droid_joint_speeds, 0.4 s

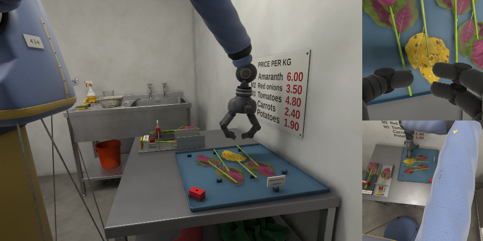R joints 99 11 -126 75 -57 23 -16, 871 -7 93, -9 6 -99, -99 11 10, 24, tips 0 -24 158, 15 22 159, -15 22 160. Torso joints 793. Base. Camera 614 -782 368, 3 97 -23, 100 -4 -6

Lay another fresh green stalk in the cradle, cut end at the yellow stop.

[-0.18, -0.06, -0.03, -0.37, -0.01, 0.04, -0.69, 0.85, 0.000, 0.000, 0.000, 0.000, 0.000, 0.000, 0.000, 0.000, 0.000, 0.000, 0.000, 0.000, 0.000]
